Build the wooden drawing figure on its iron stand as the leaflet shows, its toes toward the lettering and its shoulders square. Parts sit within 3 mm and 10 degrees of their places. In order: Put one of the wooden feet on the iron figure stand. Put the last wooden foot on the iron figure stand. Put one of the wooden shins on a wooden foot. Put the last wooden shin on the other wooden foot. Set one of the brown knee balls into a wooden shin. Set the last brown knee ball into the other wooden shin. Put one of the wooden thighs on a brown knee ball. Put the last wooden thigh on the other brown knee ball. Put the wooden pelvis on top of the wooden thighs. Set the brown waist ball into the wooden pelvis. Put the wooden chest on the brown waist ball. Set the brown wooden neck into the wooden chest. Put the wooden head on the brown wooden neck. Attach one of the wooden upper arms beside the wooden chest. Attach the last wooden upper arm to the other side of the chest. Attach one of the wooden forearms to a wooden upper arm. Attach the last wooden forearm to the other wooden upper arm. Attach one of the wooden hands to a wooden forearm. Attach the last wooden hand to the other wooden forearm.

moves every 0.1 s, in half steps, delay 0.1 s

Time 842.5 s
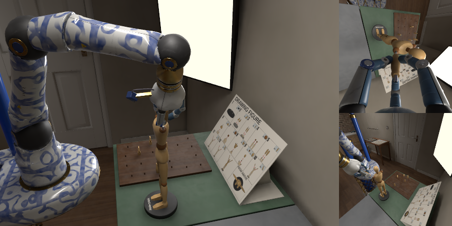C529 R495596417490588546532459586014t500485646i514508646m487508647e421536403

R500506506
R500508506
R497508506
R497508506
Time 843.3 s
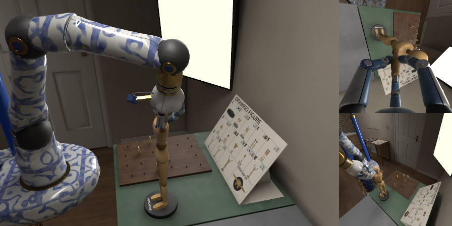C529 R495599419490588546532459586014t500485646i514508646m487508647e421535404

R500506503
R500506503
R499506501
R499504501
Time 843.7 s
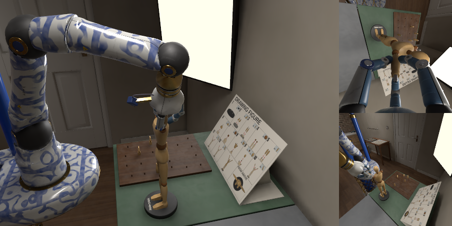C529 R495601420490588546532459586014t500485646i513508646m487507646e421535404

R500504503
R500504503
hold
hold
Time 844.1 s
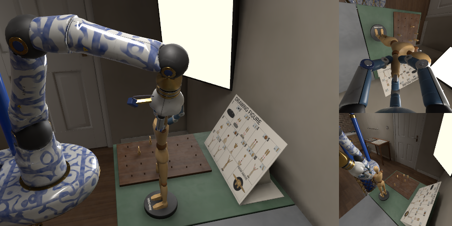C529 R495602421490588546532459586014t500485646i513508646m487507646e421535404

hold
R499502501
R499506504
R499506504
R500506503
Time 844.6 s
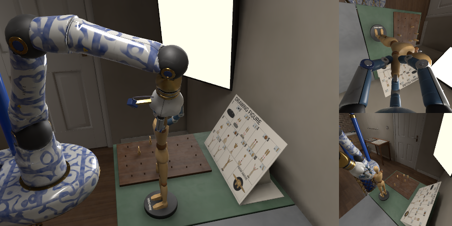C529 R494603421490588546532459586014t500485646i513508646m487507646e421535404

hold
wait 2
Rt500504498i494497497m507496496
Rt500501500i499500500m501500500
Rt500499500i501501500m499500500
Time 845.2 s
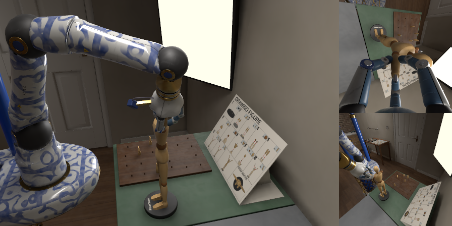C529 R495604422490588546532459586015t500484646i513508646m487507646e421535404

Rt500498500i501501500m499501500
Rt500498500i502501500m498501500
Rt500497500i502501500m498501500
Rt500492500i507504500m492505500
Rt500486500i512507500m488507500
Rt500484500i514508500m486508500
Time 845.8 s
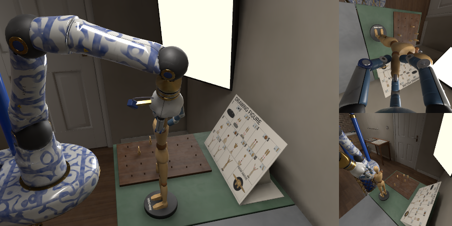C529 R495604422490588546532459586023t500480646i517510647m483510647e421535404

Rt500489500
hold
hold
hold
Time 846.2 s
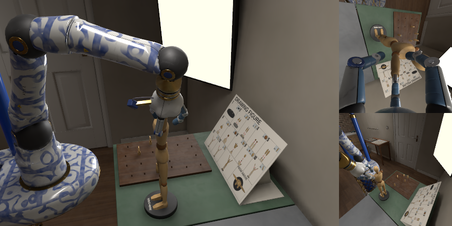C529 R494604422490588546532459586053t500465646i530517647m470517647e421535404

hold
R500490494
R502470486
R506450476
R506440470
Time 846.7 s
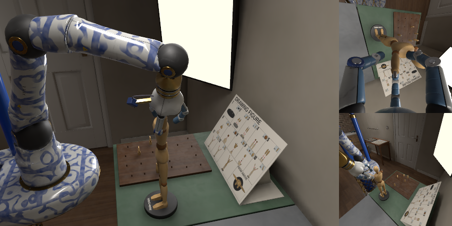C529 R495600420490588546532459586055t500464646i531518647m469518647e421535404

R498440482
R486446506
R475454536497500500500
R463464561496500499500
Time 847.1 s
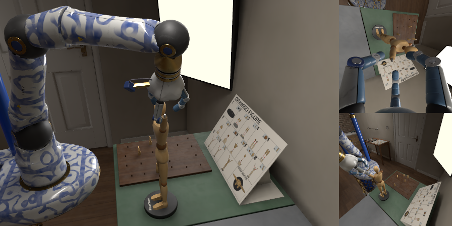C529 R494588417491588546532459586055t500464646i531518647m469518647e420535405

R461478572494500500500
R466494575493500499500
R477512579493500499500
R481526586493500499500
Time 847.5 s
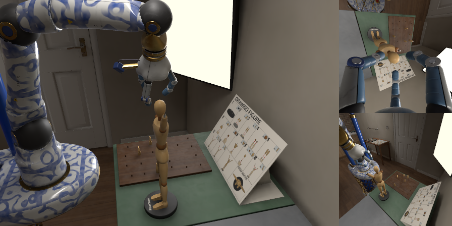C529 R486583432492591541532463587055t500464646i531518647m469518647e410530415

R488538587491500498500
R494550587491498498500
R497556584490500499500
R501560582490500499500
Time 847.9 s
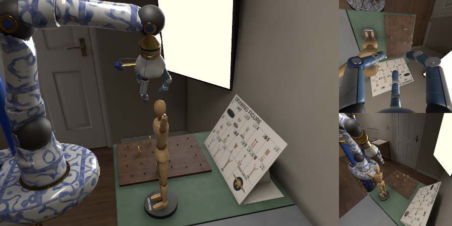C529 R483591451493593535531469590055t500464646i531518647m469518647e407529422

R504564582491500498500
R506566579491500495500e538510494
R508566578491500495500
R508564578491502498500
